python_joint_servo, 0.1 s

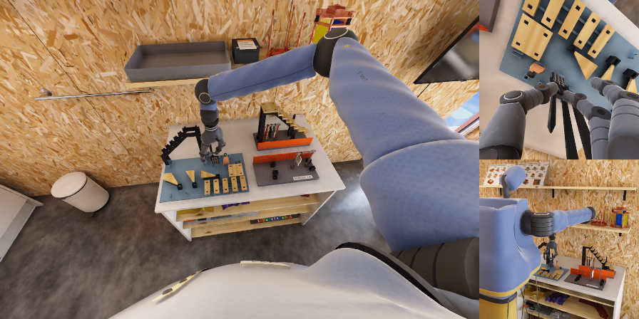R joints 93 17 -111 96 -68 0 53, 739 33 141, 1 4 -100, -44 90 3, 32, tips 0 -14 174, 15 66 178, -15 16 176. Torso joints 792. Head -9 52. Camera 133 -14 841, 61 -9 -79, -15 -99 0
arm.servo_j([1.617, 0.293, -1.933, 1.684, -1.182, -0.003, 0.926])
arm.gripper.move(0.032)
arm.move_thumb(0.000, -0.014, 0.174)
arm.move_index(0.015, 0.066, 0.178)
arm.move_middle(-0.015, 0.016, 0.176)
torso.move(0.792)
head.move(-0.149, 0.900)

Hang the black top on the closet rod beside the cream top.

arm.servo_j([1.639, 0.354, -1.934, 1.783, -1.188, -0.013, 0.904])
arm.gripper.move(0.017)
arm.move_thumb(0.000, -0.009, 0.173)
arm.move_middle(-0.015, 0.009, 0.173)
torso.move(0.793)
head.move(-0.148, 0.900)
